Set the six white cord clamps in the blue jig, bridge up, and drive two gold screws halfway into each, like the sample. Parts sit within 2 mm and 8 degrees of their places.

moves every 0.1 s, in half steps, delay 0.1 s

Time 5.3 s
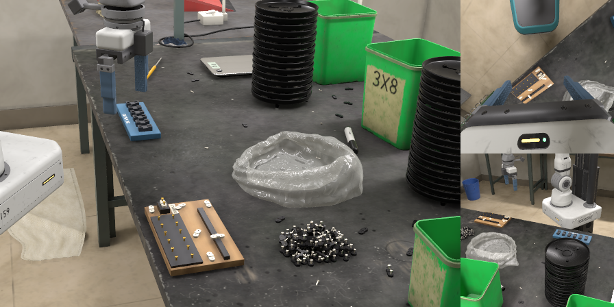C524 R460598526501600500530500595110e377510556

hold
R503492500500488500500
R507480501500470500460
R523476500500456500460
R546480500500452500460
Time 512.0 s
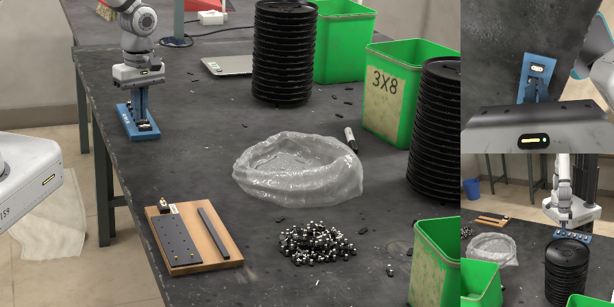C524 R453643621500600500419500441004e403517580

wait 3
R500498500500500500505
hold
R500500500
hold
hold
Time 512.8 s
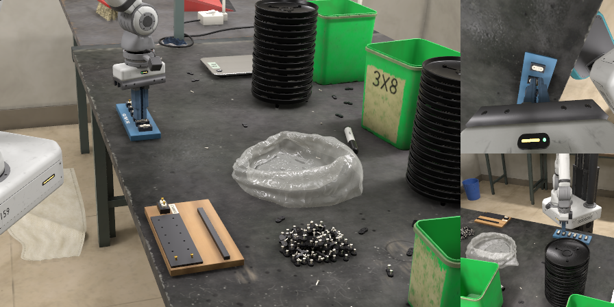C524 R453643621500600500419500441004e403518580

hold
hold
hold
R500498500500500500490
R500496500
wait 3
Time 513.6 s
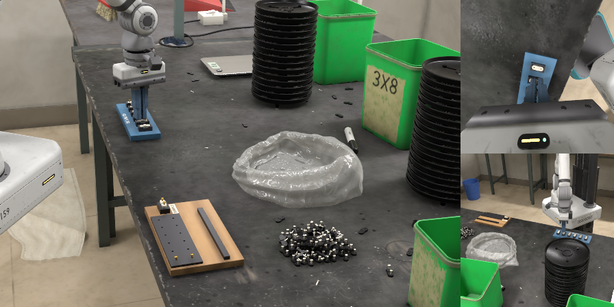C524 R453643621500600500419500441003e403517580

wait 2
R500486500500500500508
R504474501
R525474510
R549488518
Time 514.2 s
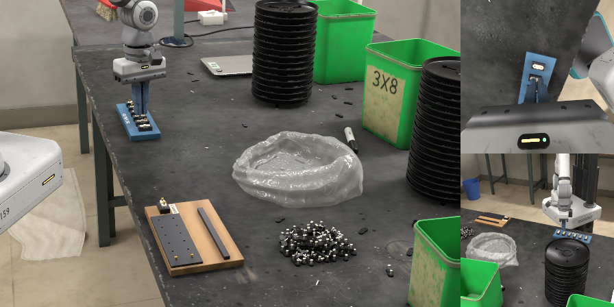C524 R455639621500600500419500441004e402517579

R562502521
R564510522
R560520521
R554530519
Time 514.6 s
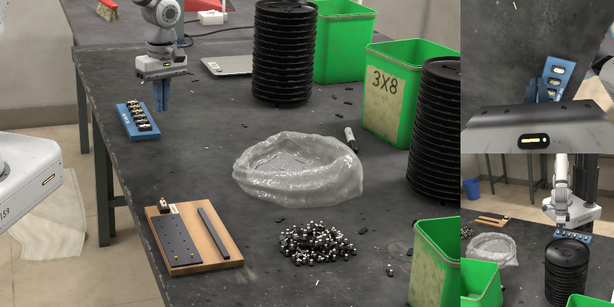C524 R468641626500600500419500441004e411522584

R540536513
R525536510
R514530505
R506520502
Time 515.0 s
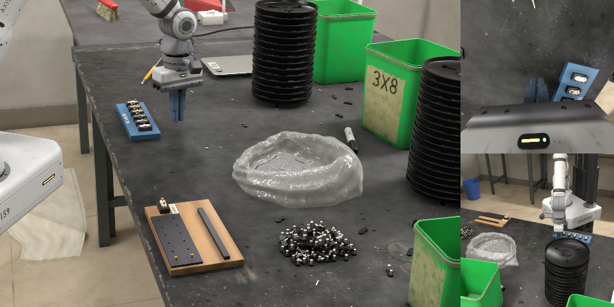C524 R474648628500600500419500441004e419527589

R503510500
hold
R498500499
hold
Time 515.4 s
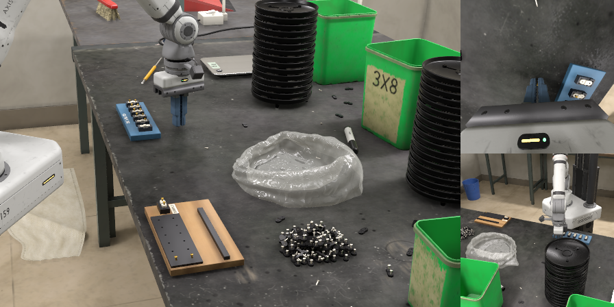C524 R475649628500600500419500441004e419527589

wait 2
R500502500500500500509
R500504500
R500506500
R500504500
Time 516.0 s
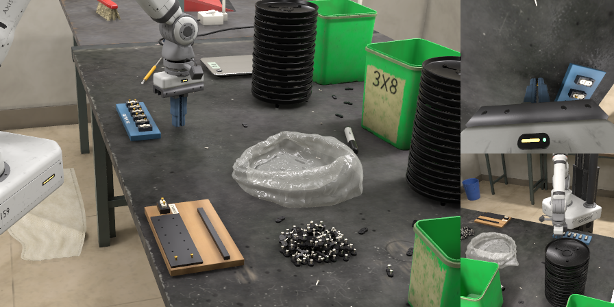C524 R475650628500600500419500441004e420527589

R500504500
hold
R500502500
hold
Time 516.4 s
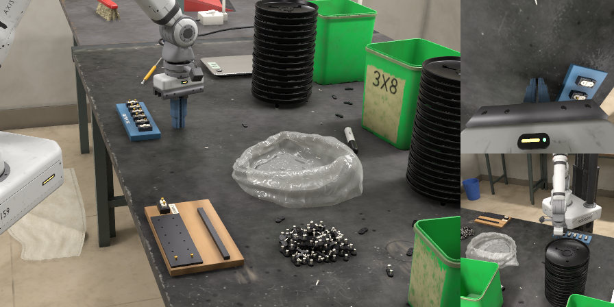C524 R475651628500600500419500441004e420528590

hold
R500502500500500500512
hold
hold
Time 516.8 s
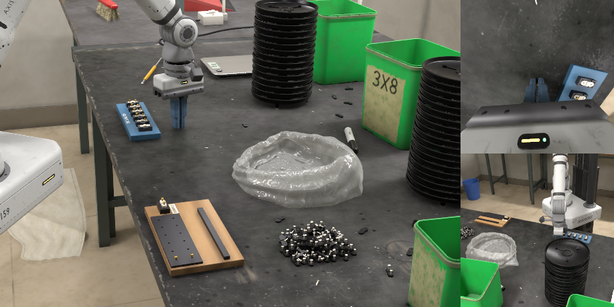C524 R475651628500600500419500441010e420528590

hold
R500496500
R500492500
R500488500
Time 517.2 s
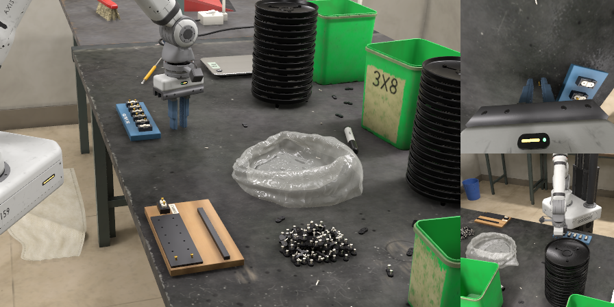C524 R475651628500600500419500441016e420528589

R500484500
R500484500
R500488500
R500492500
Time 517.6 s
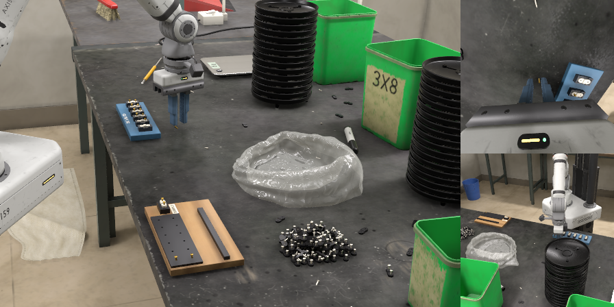C524 R475647628500600500419500441016e419526588

hold
hold
hold
R498498499487498490500
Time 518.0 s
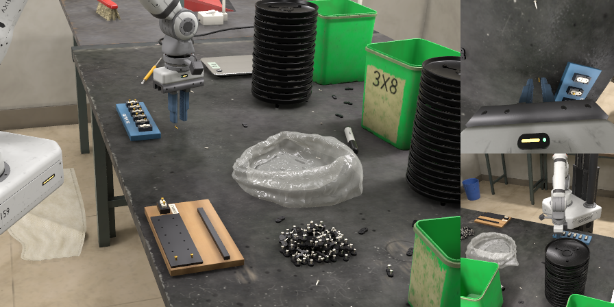C524 R475647628500600500419500441016e418526588

R498496496473498479494
R496496499467496474500
R496498502466496476500
R497500500466496476500
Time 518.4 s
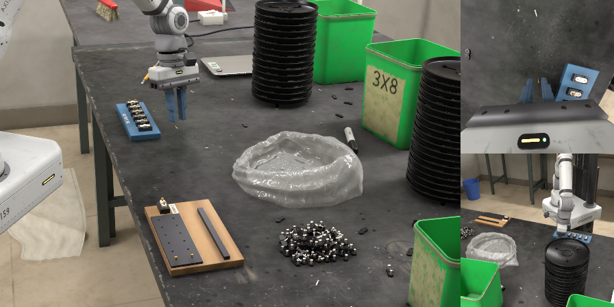C524 R474646628514597482420500440010e415527594

R498502499467498474500
R500502497476498479500
R501502498484498485500
R502502497
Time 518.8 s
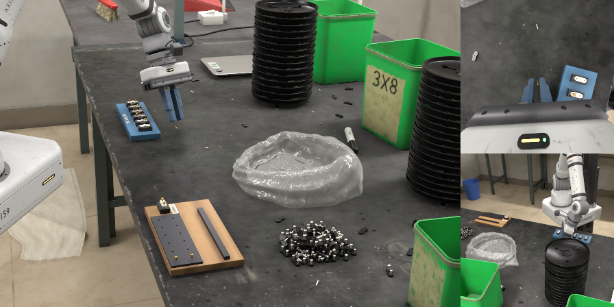C524 R474647628529588463421500438010e413529601

R501500498497500498500
hold
hold
R499508502
